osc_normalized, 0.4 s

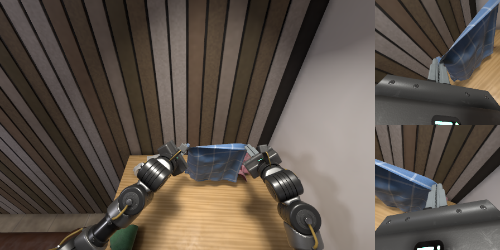R 595 -245 1133, 96 12 -27, 25 -81 52, 2. L 597 12 1134, 85 -40 -35, -52 -52 -68, 2. Base. Head 0 38. Camera 137 0 1610, 79 0 -62, 0 -100 0

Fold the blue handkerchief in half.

[-0.006, 0.018, -0.171, -0.081, 0.130, -0.021, 1.00, -0.006, -0.013, -0.172, 0.021, 0.039, 0.007, 1.00, 0.000, 0.000, 0.000, 0.000, 0.000]
